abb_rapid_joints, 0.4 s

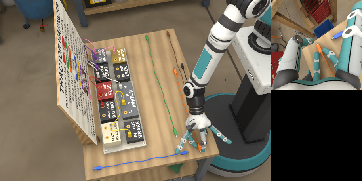R joints -24 38 125 97 40 24, 431 339 28, 1 70 -71, -1 -71 -70, 39, tips 0 -28 146, 110 -36 132, 16 22 146, -17 22 147, -111 -36 131. Torso joints 745. Base. Camera 731 747 1171, -6 -55 -84, -98 18 -5
MoveAbsJ [-23.7,38.2,125.3,96.8,40.0,23.7], vmax, fine, tool0;
g_MoveTo 39.4;
Set_thumb [0.0,-27.8,146.3];
Set_index [110.3,-35.7,131.6];
Set_middle [16.2,22.3,146.3];
Set_ring [-16.6,22.1,146.6];
Set_little [-111.3,-36.1,130.7];
Set_torso [745.1];
Set_base [0.0,0.0,0.0];

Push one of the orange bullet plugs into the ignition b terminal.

MoveAbsJ [-23.6,38.9,124.9,97.3,40.1,23.2], vmax, fine, tool0;
g_MoveTo 36.9;
Set_thumb [0.0,-25.3,146.3];
Set_index [113.5,-36.7,128.2];
Set_middle [14.6,20.0,146.6];
Set_ring [-14.5,20.8,146.7];
Set_little [-113.3,-36.8,128.6];
